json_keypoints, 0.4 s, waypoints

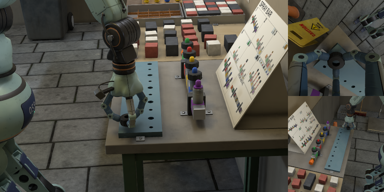R 391 -238 39, 1 0 -100, -25 97 0, 36, tips 0 -26 132, 23 13 132, -22 13 132. Base. Camera 447 -1407 647, -1 91 -41, 100 -1 -4
{"arm": {"points": [390.2, -237.3, 159.3, 398.0, -264.9, 39.5, 384.2, -210.4, 39.2], "thumb": [0.0, -26.1, 132.2], "index": [23.3, 12.7, 132.2], "middle": [-22.2, 12.9, 131.8]}, "base": [0.0, 0.0, 0.000]}

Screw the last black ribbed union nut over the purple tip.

{"arm": {"points": [413.6, -230.1, 241.2, 421.8, -249.4, 121.3, 407.4, -210.4, 121.2], "thumb": [0.0, -19.4, 128.9], "index": [11.7, 6.1, 126.0], "middle": [-12.4, 7.0, 126.5]}, "base": [-0.2, -0.1, 0.000]}
